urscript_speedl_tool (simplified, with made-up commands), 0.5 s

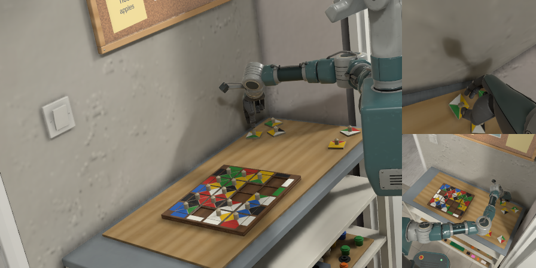R 49 798 2042, -1 100 0, -8 0 100, 27, tips 15 26 124, 24 68 125, 6 68 125, -10 40 66, -22 39 60. Base. Camera 1691, -6 37 93, 99 16 0

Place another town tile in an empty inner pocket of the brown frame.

speedl(in_tool([0.000, 0.002, 0.022, 0.00, 0.00, 0.00]), a=5)
rq_move(204)
set_thumb([0.000, 0.010, 0.000])
set_index([0.000, -0.005, 0.000])
set_middle([0.000, -0.010, 0.000])
set_ring([0.000, 0.000, 0.000])
set_little([0.000, 0.000, 0.000])
set_base([0.000, 0.000, 0.000])
